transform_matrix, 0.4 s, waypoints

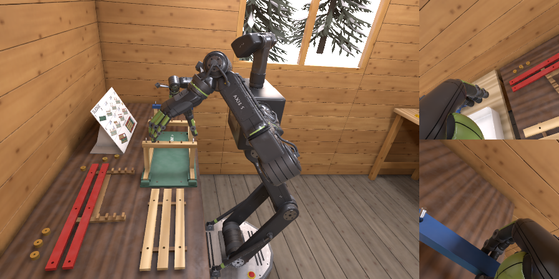R 391 -571 184, -2 -1 -100, -1 -100 1, 23, tips 15 27 125, 24 64 126, 6 65 126, -10 43 56, -22 42 51. L 360 399 489, 1 0 -100, -99 -17 -1, 96, tips 15 12 123, 21 -106 124, 4 -106 125, -13 -107 122, -28 -104 102. Base. Camera 348 1046 831, -12 -87 -48, -99 10 7
right matrix: 1.000 -0.011 -0.019 0.391 -0.011 -1.000 -0.013 -0.571 -0.019 0.013 -1.000 0.184; gripper: 0.023; thumb: 0.015 0.027 0.125; index: 0.024 0.064 0.126; middle: 0.006 0.065 0.126; ring: -0.010 0.043 0.056; little: -0.022 0.042 0.051
left matrix: 0.171 -0.985 0.010 0.360 -0.985 -0.171 0.001 0.399 0.000 -0.010 -1.000 0.489; gripper: 0.096; thumb: 0.015 0.012 0.123; index: 0.021 -0.106 0.124; middle: 0.004 -0.106 0.125; ring: -0.013 -0.107 0.122; little: -0.028 -0.104 0.102
base: 0.000 0.000 0.000

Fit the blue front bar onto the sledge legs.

right matrix: 1.000 -0.011 -0.020 0.391 -0.011 -1.000 -0.012 -0.571 -0.020 0.012 -1.000 0.184; gripper: 0.037; thumb: 0.015 0.021 0.125; index: 0.024 0.073 0.126; middle: 0.006 0.071 0.126; ring: -0.010 0.041 0.060; little: -0.022 0.041 0.054
left matrix: 0.171 -0.985 0.011 0.360 -0.985 -0.171 0.000 0.399 0.002 -0.010 -1.000 0.488
